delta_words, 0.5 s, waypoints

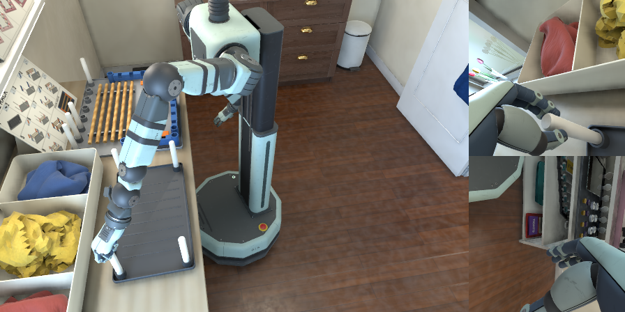R -59 1296 1453, -8 84 54, -82 25 -51, 81, tips 13 -10 103, 18 89 104, 3 90 105, -11 90 102. L -347 885 450, -3 100 1, 58 1 81, 14, tips 13 -24 105, 20 -50 106, 6 -50 104, -9 -36 47. Base. Camera 1854, 0 74 67, 100 0 0

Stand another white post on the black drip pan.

R right 0 L down 6 tipaway 0 close 13t500496499i499504499m500502500r500500500 B500500500
